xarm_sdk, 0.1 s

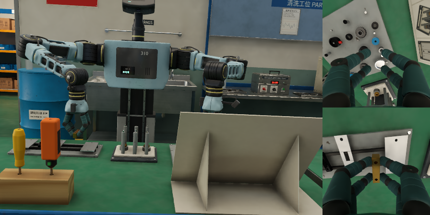R 407 -215 71, 0 0 -100, 8 100 0, 9, tips 19 -13 130, 19 12 131, -19 12 131, -19 -13 131. L 523 294 126, 0 0 -100, 92 -40 0, 19, tips 18 17 131, 19 -18 131, -19 -18 131, -19 17 131. Base. Camera 1563 62 415, -98 4 -19, 4 100 5
right.set_servo_cartesian([406.8, -215.3, 70.8, -180.0, -0.1, 175.2])
right.set_gripper_position(67)
right.move_thumb(18.6, -12.9, 130.2)
right.move_index(18.6, 12.0, 130.6)
right.move_middle(-18.6, 12.3, 130.7)
right.move_ring(-18.6, -12.6, 130.7)
left.set_servo_cartesian([523.4, 293.9, 126.0, 180.0, 0.0, 66.2])
left.set_gripper_position(141)
left.move_thumb(18.5, 17.2, 130.9)
left.move_index(18.6, -17.5, 131.0)
left.move_middle(-18.6, -18.0, 131.1)
left.move_ring(-18.6, 17.4, 131.1)
base.move(0.0, 0.0, 0.0)

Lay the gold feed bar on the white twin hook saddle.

right.set_servo_cartesian([412.1, -151.3, 105.0, -180.0, -0.1, 176.3])
right.set_gripper_position(0)
right.move_thumb(18.6, -4.2, 126.6)
right.move_index(18.6, -2.7, 123.9)
right.move_middle(-18.6, -3.1, 123.9)
right.move_ring(-18.6, 3.0, 123.9)
left.set_servo_cartesian([523.7, 294.6, 125.6, 180.0, 0.1, 66.2])
left.set_gripper_position(143)
left.move_thumb(18.5, 17.3, 130.9)
left.move_index(18.6, -17.7, 130.5)
left.move_middle(-18.6, -18.0, 130.6)
left.move_ring(-18.6, 17.7, 130.9)
base.move(-0.1, -0.1, 0.0)
